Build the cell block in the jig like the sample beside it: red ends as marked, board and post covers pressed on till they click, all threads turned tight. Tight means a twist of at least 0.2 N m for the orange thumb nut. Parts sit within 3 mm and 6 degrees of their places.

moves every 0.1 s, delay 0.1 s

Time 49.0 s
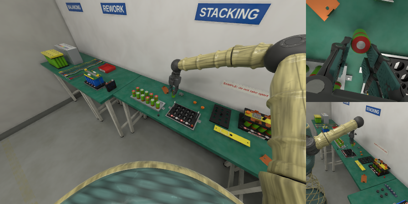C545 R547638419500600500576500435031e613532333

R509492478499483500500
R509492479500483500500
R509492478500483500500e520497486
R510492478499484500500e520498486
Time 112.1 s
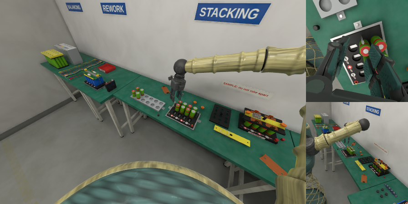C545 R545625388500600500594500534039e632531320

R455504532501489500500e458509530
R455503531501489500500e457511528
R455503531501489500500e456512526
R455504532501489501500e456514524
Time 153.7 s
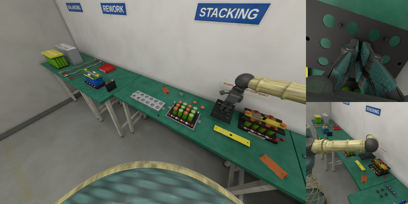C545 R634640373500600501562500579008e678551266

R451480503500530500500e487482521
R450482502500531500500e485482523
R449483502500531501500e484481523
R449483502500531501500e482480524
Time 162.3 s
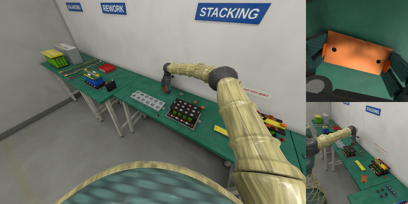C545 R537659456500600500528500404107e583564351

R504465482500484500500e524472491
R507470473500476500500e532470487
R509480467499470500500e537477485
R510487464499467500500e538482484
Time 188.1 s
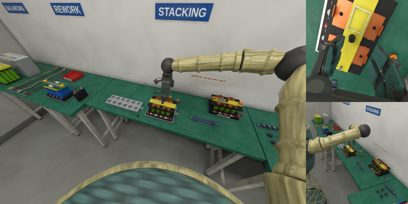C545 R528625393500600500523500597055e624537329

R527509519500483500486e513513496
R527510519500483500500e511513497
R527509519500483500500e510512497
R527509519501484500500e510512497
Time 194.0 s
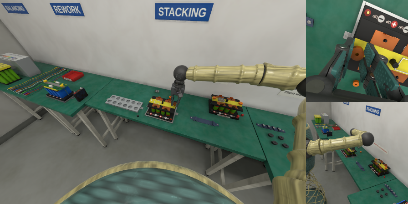C545 R544631380500600500404500529022e643547318

R500504502
R500505501
R500505500
R500505500e502506500
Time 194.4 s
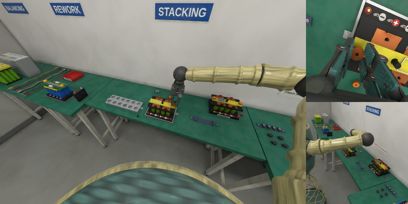C545 R544633381500600500404500529022e642548318

R500505500
R500504500
R499503500
R499499500
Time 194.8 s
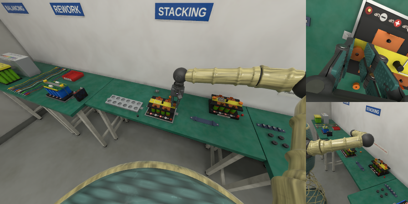C545 R544635381500600500404500529022e643550319

hold
hold
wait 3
R500500499501521500500
R500500499501543500500e499494499
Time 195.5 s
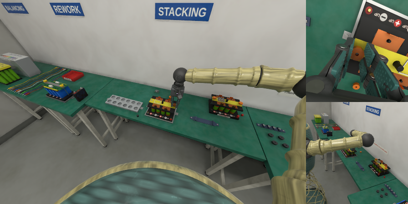C545 R544635381500600500406500533022e643550319

R500500500500550501500
R500500500500551501500e498495500
R500500500500551500500
R500500500500551500500e498494500
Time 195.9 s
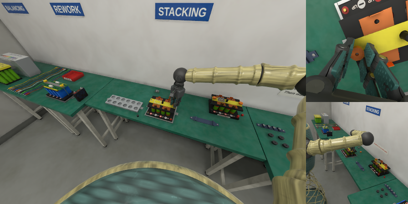C545 R544635381500600500454500589022e642547319

R500500500501551500500
R500499500501551501500e498493499
R500499500500551501500
R500500500500550500500e497492500
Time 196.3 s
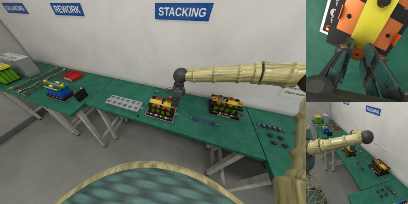C545 R544635381500600501530500595022e641543318

R500500500500551500500e497493500
R500500500500551500500e497493500
R500499500500550500500
R500499500500551501500e496489499
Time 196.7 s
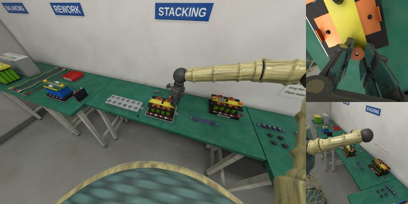C545 R544635381500600500588500548022e639540318

R500499500501551500500e495491500
R500500500501551501500
R500500500500551501500e495489499
R500499500500551500500e495490500
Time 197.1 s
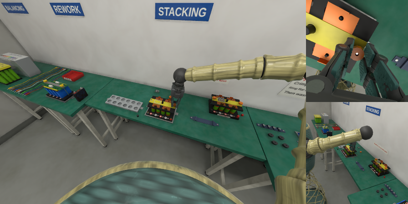C545 R544635381500600501596501473022e637535318

R500499500500551500500
R500499500500551501500e494488499
R500499500501550501500e494490499
R500499500501550500500e493488499
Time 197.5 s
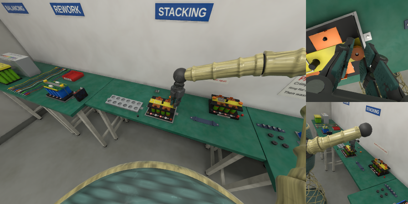C545 R544635381500600500549500413022e635530318

R500499500500551500500
R500499500501548501500e491486499
R500499500501534500500
R500499500500519500500
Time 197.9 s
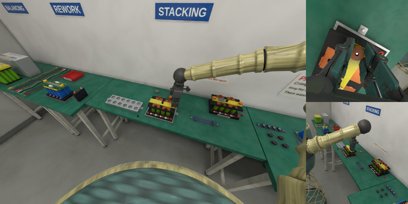C545 R544635381500600501480501402022e632524318

R500499500500512500500
R500499500500511500500
R498500499500511500500e483478499
R498500499500511500500e459450496
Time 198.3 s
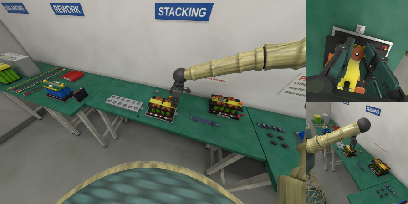C545 R544635381500600500461500408022e629521317

R498500499500510500500e446442495
R499500499500511499500e447451495
R499500499500511499500e450461495
R499500499500515499500e440461495
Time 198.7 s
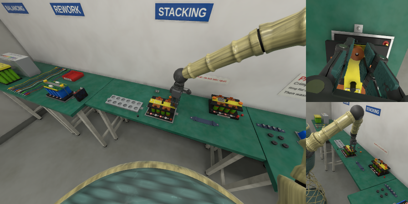C545 R544635381499600501446500416022e611501316

R499500499500520499500e429461494
R498500499500523499500e427467493
R498500499500523499500e431476494
R498500499500526500500e430481494
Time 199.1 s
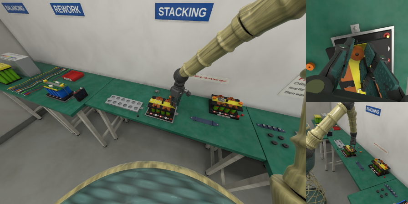C545 R544635381499600501426500433022e584485313

R498501499500532500500e424486493
R498500499499535499512e422493493
R498500499499525499500e443498495
R499500500500510499500
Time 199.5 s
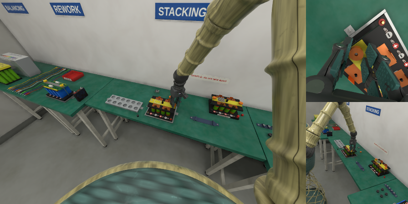C545 R544634381500600501402500478034e554479311

hold
R501500500500499500500
R499500499500484500500
R499500499500463500500
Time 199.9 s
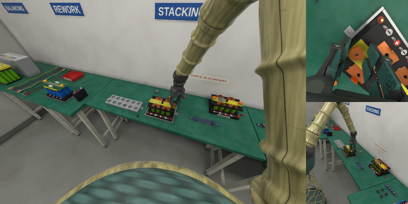C545 R544635381500600501402500482034e547479310

R501500500500450499500e537502504
R501500500500447499500
R500500500500448500500
R500500500500449500500e542508505
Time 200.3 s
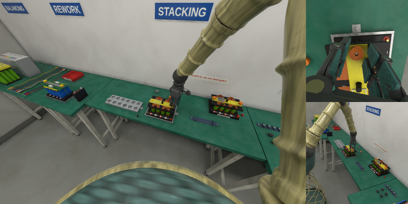C545 R544635381500600501442501418034e561480311

R500500500500448500500
R501500500500448500500e541512504
R500500500500448499500e541514504
R499499500500448499500
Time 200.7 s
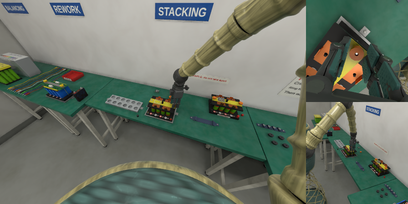C545 R544635381500600501518501402034e579484313

R500500500499449500500e540518505
R500500500499449500500e540520504
R500500500500448500500e538522504
R499500500500448500500
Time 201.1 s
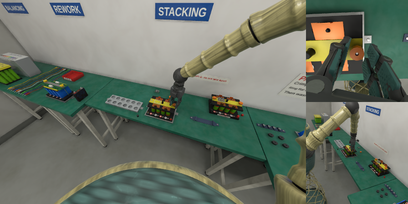C545 R544635381500600500577500436034e597491314

R500500500500448499500e532522503
R500500500500448499500
R500500500500448500500e529523503
R499500500500448500500
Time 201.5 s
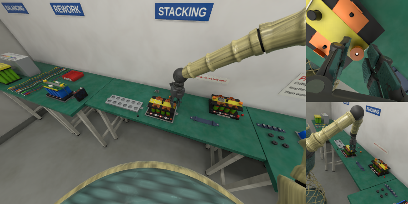C545 R544635381500600501599500511034e611501316

R500500500500448500500e523523502
R500500500500448499500
R500500499500448499500e519522502
R499500499500447500500
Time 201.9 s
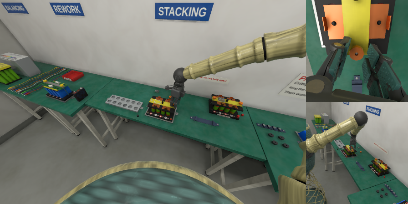C545 R544634381500600501561499579034e621510316

R500500500499448500500e516520502
R500500500500448499500
R499500500500448499500e512518502
R499500500500447500500
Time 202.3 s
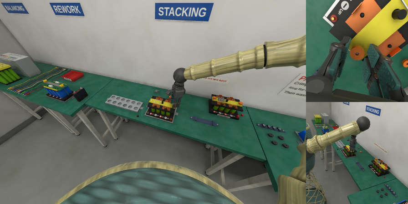C545 R544635381500600501476499597034e628519317

R500500500500448500500e511517501
R500500500500448499500
R499500500500448499500e509515501
R499500500500447500500
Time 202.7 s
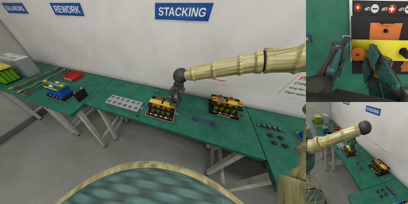C545 R544635381500600501414500551034e632526318

R501501500499447500500e508515501
R500500500500448499500
R499500500500449499500e506512501
R499500499500449500483
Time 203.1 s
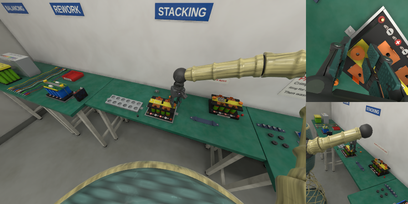C545 R544635381500600501404500473034e636532318

R500500500500463500500e505510500
R500500500500484500500
hold
hold
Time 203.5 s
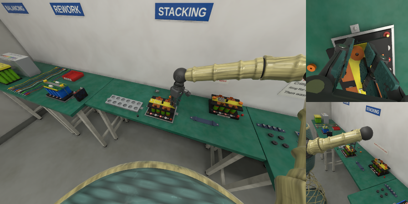C545 R544635381500600501424500435023e638536318

R500500500500522500500
R500500500500543500500e495490500
R500500500500551500500
R500500500500552500500e494489500
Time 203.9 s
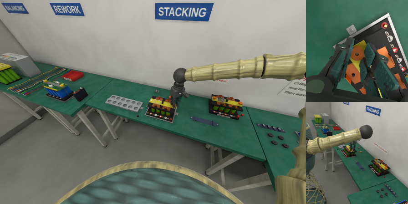C545 R544635381500600501404500472023e637534318

R500500500500551500500
R500500500500551501500e493488499
R500500500500551501500e493488499
R500500500500552500500e492487499
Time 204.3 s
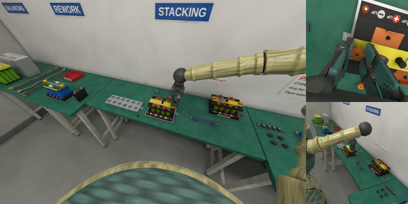C545 R544635381500600500408500539022e634528318

R500500500500552500500
R500500500501551500500e490485499
R500500500501551500500
R500500500500551500500e488483499
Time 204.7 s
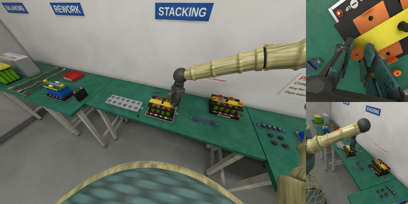C545 R544635381500600501471499596022e630522317

R500500500500552500500
R500500500500553500500e486482499
R500500500500553500500
R499500500500553500500e482480498
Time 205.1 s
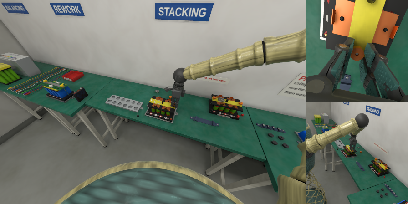C545 R544635381500600500540500592022e624514317

R499500500501554500500
R499500500501554500500e478478498
R499500500500554500500
R500500500500553501500e473477497
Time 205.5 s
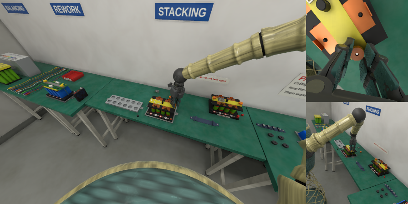C545 R544635381500600501597500524022e615505316

R499500500500554500500e471478497
R499500500500554500500
R499500500500554500500e465477497
R499500499500553500500
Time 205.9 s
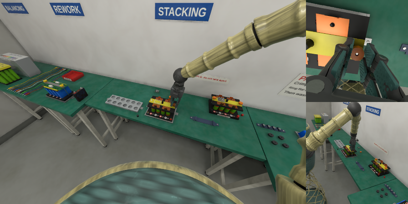C545 R544635381500600500589501454022e602495315

R499500499500553500500e461480496
R499500499500554500500
R499500499500554500500e458484496
R499500499500554500500
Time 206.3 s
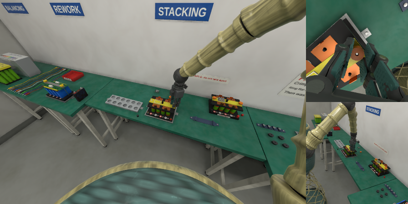C545 R544635381499600500516501401022e586486314

R499501499500553500500e457488496
R499501499500553499500
R499501499500543499511e464493497
R498500499500522499500
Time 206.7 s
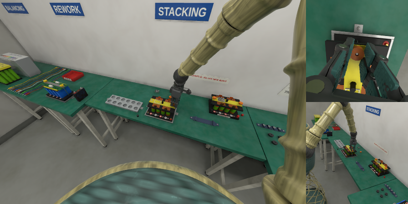C545 R544635381500600501441500420022e568481312

hold
R501500500500500500500
R500500500500489500500
R499500500500469500500
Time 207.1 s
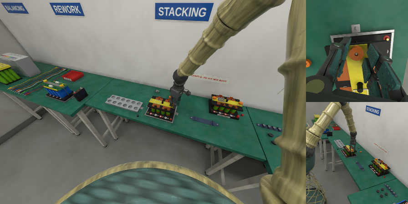C545 R544635381500600501433501425033e563480312

R500500500500453500500e537508504
R501500500500448500500
R501500500500447499500e542513505
R500499500500448499500
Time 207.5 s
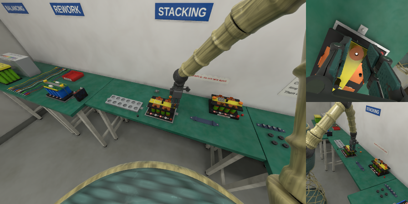C545 R544635381500600501497501400033e576483313

R500500500500448499500e541517504
R500500500500448500500
R500500500499448500500e539521504
R500500500499448499500
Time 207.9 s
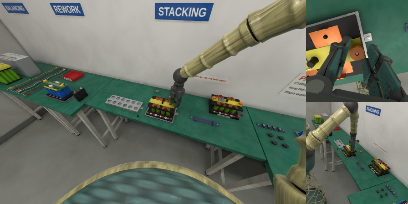C545 R544635381500600501570501428033e594490314

R500500500500448499500e534523504
R499500500500448500500
R500500500500448500500e530524503
R500500500500448500500
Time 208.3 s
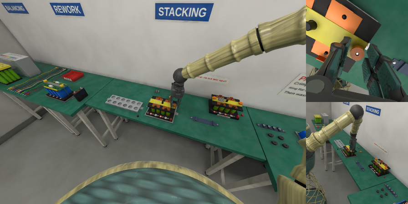C545 R544635381500600501600500500033e609500316

R499500500500447500500e524523502
R499500500500447499500
R500501500500448499500e519522503
R500500500500448500500
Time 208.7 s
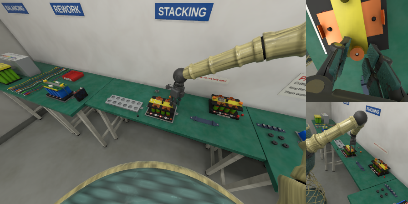C545 R544635381500600501569499572033e620509317

R500500499499448500500e517520502
R500500499500448499500e514519502
R500500500500447499500
R499500500500447500500e512518501
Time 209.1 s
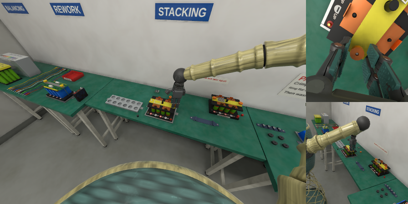C545 R544635381500600501496499600033e627518317

R499500500500448500500
R500501500500448499500e511517501
R500499500500447499500
R500500500500447500500e509515501
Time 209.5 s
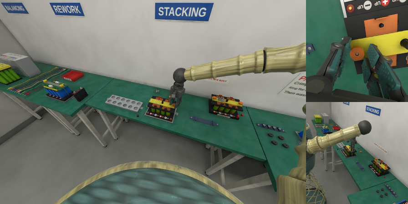C545 R544635381500600501426500567033e632525318

R500500500500448500500e509516501
R499501500500449500500
R500500500500450499500e505512501
R499499500500450499500
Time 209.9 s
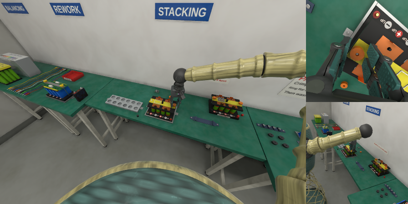C545 R544635381500600501400500494033e636532318

R500500499500456500483e505510500
R500500500500476500500
R500500500500493500500
hold
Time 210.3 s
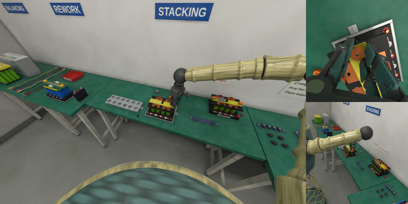C545 R544635381500600501415500447022e638535318

hold
R500500500500500500500
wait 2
R500500500500522500500e498496500
R500500500500543500500
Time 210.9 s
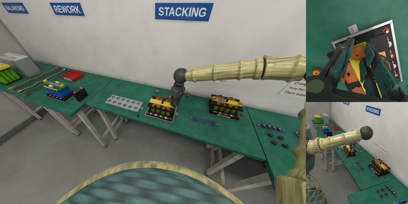C545 R544635381500600501413500450022e638535318

R500500500500550500500e494489500
R500500500500551500500
R500500500500552501500e492488500
R500500500500552500500e494489499
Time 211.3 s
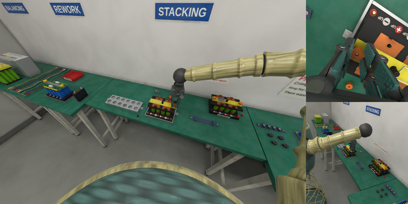C545 R544635381500600501403500524022e635531318

R500500500500551500500
R500500500500551500500e492486499
R500500500501551500500
R500500500501551500500e491485499
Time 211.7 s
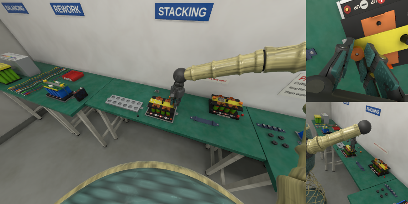C545 R544635381500600500448500586022e632525318

R500500500500551500500
R500500500500551501500e488483499
R500500500501552500500e488483498
R500500500500553500500
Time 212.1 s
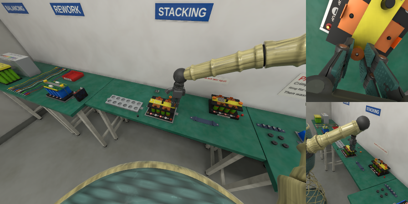C545 R544635381500600500514500599022e627518317

R500500500500553500500e483480498
R500500500500554500500
R499500500500554500500e479478498
R499500500500554500500
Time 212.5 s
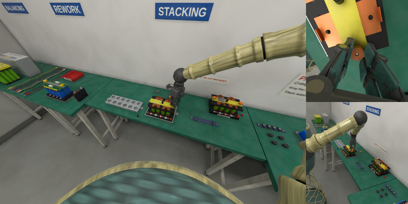C545 R544635381500600500582500558022e620509317

R499500500500554500500e475477498
R499500499500553500500
R499500499500553500500e471477497
R499500499500554500500
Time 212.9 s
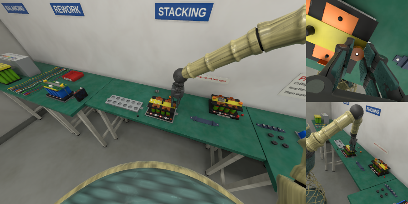C545 R544635381500600500595500470022e609500316

R499500499500554500500e465478497
R499500499500554500500
R499500499500554500500e460480496
R499500499500554500500e459482496
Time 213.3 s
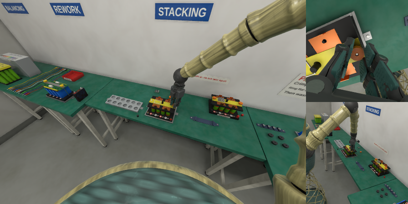C545 R544635381499600500543500409022e594490315

R499500499500554500500e458484496
R499500499500553500500
R498501499500553499500e456488496
R498501499500554499500
